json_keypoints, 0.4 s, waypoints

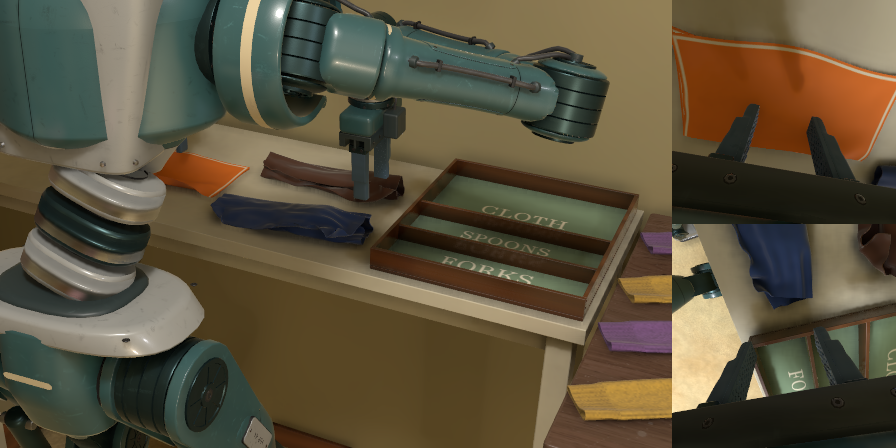R 338 -214 109, 5 -1 -100, 100 -6 5, 60. L 464 196 49, -1 0 -100, -10 -100 0, 50. Base. Camera -886 -650 719, 82 33 -46, 38 -93 1
{"right": {"points": [331.6, -212.8, 228.4, 298.4, -211.7, 106.4, 377.7, -216.5, 110.7]}, "left": {"points": [464.9, 195.9, 169.3, 460.5, 161.5, 49.3, 467.2, 231.1, 49.4]}, "base": [0.0, 0.0, 0.000]}

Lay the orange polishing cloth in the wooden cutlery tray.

{"right": {"points": [330.8, -220.0, 228.4, 297.3, -219.2, 106.5, 376.6, -224.2, 110.6]}, "left": {"points": [465.7, 193.5, 168.3, 462.2, 157.5, 48.2, 467.2, 230.2, 48.3]}, "base": [0.0, 0.1, 0.000]}
